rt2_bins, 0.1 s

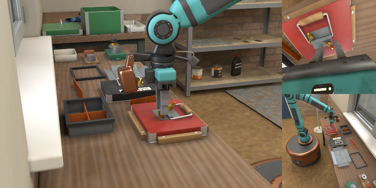R 444 -268 62, 0 0 -100, 40 92 0, 36. Camera 990 430 421, -53 -78 -34, -82 57 -1

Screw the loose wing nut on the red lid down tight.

0 128 128 128 128 128 128 249
